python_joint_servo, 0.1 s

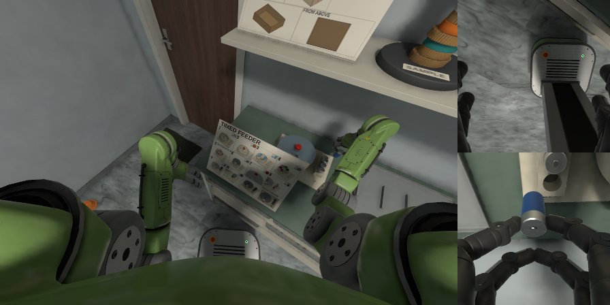R joints 37 24 19 71 144 115 46, 557 -545 137, 29 -17 -94, 51 86 0, 19, tips 18 -17 145, 18 18 146, -18 5 142, -18 -5 142. L joints 3 -64 90 91 110 160 -164, 324 211 181, 0 0 -100, 0 -100 0, 126, tips 18 74 147, 18 -74 147, -18 -74 147, -18 74 147. Torso joints 749. Base. Camera 100 2 781, 53 3 -85, 6 -100 0
right.servo_j([0.644, 0.420, 0.328, 1.243, 2.509, 2.013, 0.800])
right.gripper.move(0.019)
right.move_thumb(0.018, -0.017, 0.145)
right.move_index(0.018, 0.018, 0.146)
right.move_middle(-0.018, 0.005, 0.142)
right.move_ring(-0.018, -0.005, 0.142)
left.servo_j([0.059, -1.113, 1.567, 1.588, 1.911, 2.790, -2.860])
left.gripper.move(0.126)
left.move_thumb(0.018, 0.074, 0.147)
left.move_index(0.018, -0.074, 0.147)
left.move_middle(-0.018, -0.074, 0.147)
left.move_ring(-0.018, 0.074, 0.147)
torso.move(0.749)
base.move(0.000, 0.000, 0.000)

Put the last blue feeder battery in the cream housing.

right.servo_j([0.609, 0.413, 0.305, 1.241, 2.521, 1.967, 0.855])
right.gripper.move(0.004)
right.move_thumb(0.018, 0.004, 0.136)
right.move_index(0.018, -0.015, 0.130)
right.move_middle(-0.018, -0.012, 0.132)
right.move_ring(-0.018, 0.012, 0.132)
left.servo_j([0.060, -1.110, 1.567, 1.584, 1.912, 2.789, -2.861])
